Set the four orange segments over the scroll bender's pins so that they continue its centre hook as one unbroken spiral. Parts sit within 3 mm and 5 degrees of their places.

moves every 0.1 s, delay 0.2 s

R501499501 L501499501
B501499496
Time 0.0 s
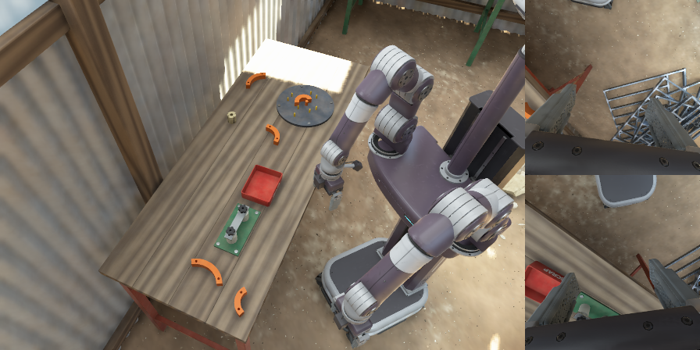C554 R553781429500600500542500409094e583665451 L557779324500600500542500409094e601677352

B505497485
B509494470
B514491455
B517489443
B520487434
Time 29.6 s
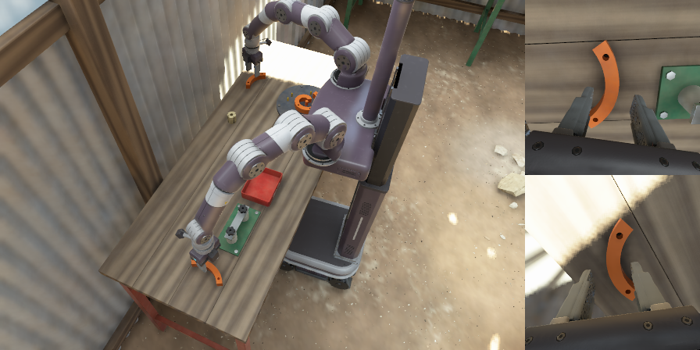C554 R488824633500600500568500426049e526718600 L453822388500600500561500579051e491713416

hold
hold
R501507500 L501507500
R501516500 L500516500
R501520500 L500520499
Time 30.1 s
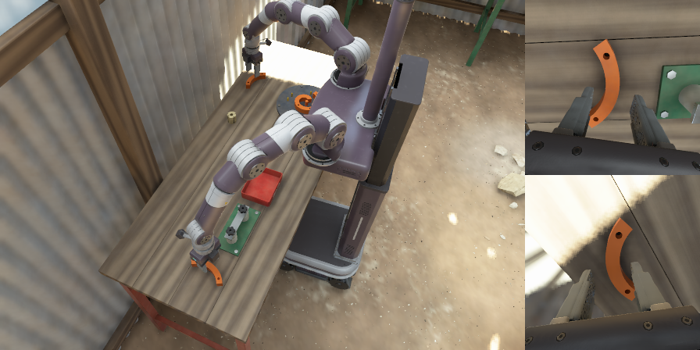C554 R488824633500600500568500426049e526718600 L453822387500600500561500579051e491713415

R500519501 L500519499
R500511501 L501512500
R501503500
hold
L501498500
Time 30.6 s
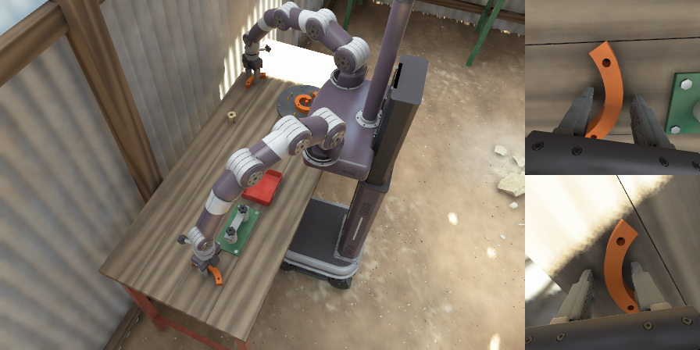C554 R488833633500600500568500426049e525726601 L453831387500600500561500579051e490721414

R501499500500500500460 L501498500499500500460
R501500501500500500460 L501499500499500500460
R501500501500500500460 L501499500500500500460
L501499500500500500490
L501499500500500500490
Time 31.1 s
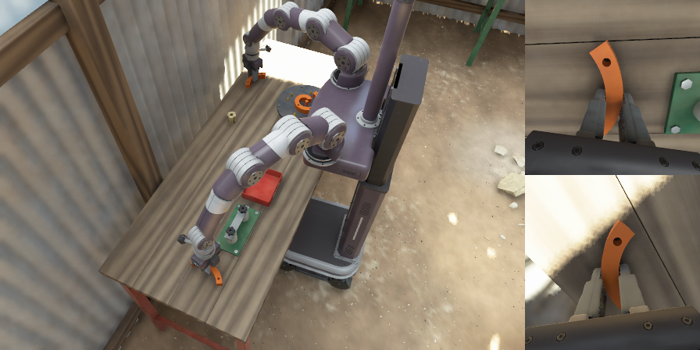C554 R488833632500600500568500426022e525726600 L453830387500600499561500579022e490721415

L501499500500500500490
R501498500 L501497500
R501489500 L501489500
R501476500 L500477500
R501458501 L501460500
R502446499499501500500 L501447503500502501500
R501443487499503500500 L500446515500511501500
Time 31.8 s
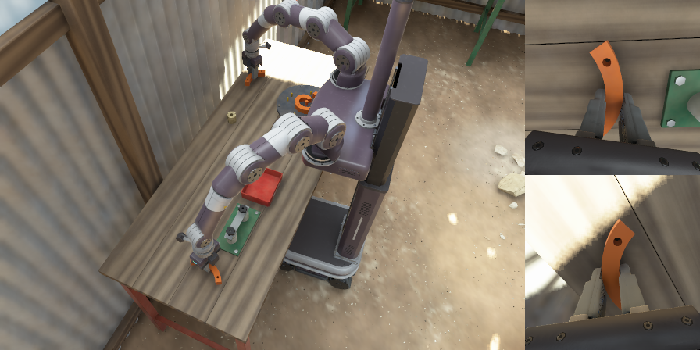C554 R488827632500600500568500426022e525722600 L453825387500600500561500580022e490717415

R499450472499505500500 L498454530500523500500
R496469455500507500500 L496473544500534499500
R494488441499509500500 L495489552500541499500
R494498434499510499500 L496498556500544499500
R494498432499510499500 L496497556501544500500
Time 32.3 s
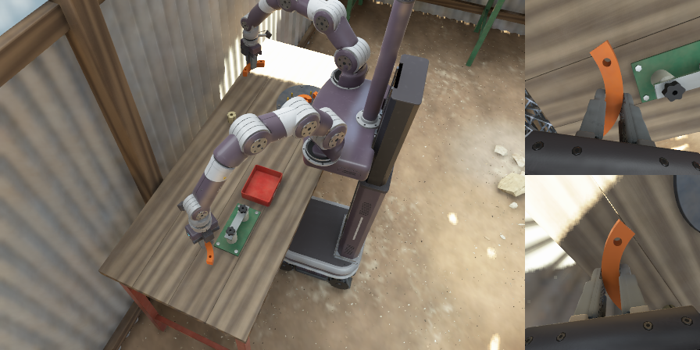C554 R486805619499600501561501421022e528699591 L452805401500600499586501552022e493697424

R495497432499509500500 L499497556501544500500
R495497433499508501500 L501497556501544500500
R495498433499507500500 L502498555500545500500
R495498433499507500500 L503498555500545500500
R494498434499506500500 L503498554501544500500
